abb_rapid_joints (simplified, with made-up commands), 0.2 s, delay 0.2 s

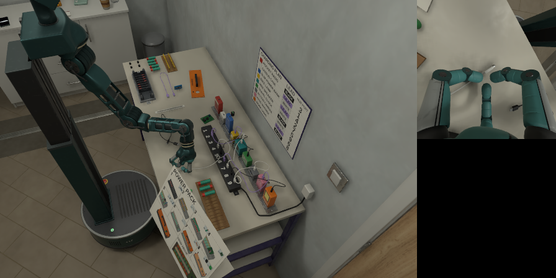R joints 33 24 74 -30 -82 -145, 394 -285 31, -30 8 -95, -27 95 16, 16, tips 0 -16 137, 14 8 136, -14 8 136. Torso joints 765. Base. Camera 221 -1145 1298, 22 60 -77, 94 -34 1
MoveAbsJ [32.8,23.9,73.8,-30.2,-82.2,-145.3], v10, fine, tool0;
g_MoveTo 15.7;
Set_thumb [0.0,-16.2,136.7];
Set_index [14.0,8.1,136.5];
Set_middle [-13.9,8.0,136.3];
Set_torso [765.0];
Set_base [0.0,0.0,0.0];

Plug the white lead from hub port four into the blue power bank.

MoveAbsJ [32.3,28.0,60.2,-32.4,-78.6,-141.5], v300, fine, tool0;
g_MoveTo 15.8;
Set_thumb [0.0,-16.5,136.9];
Set_index [14.4,7.8,136.6];
Set_middle [-13.7,7.9,136.6];
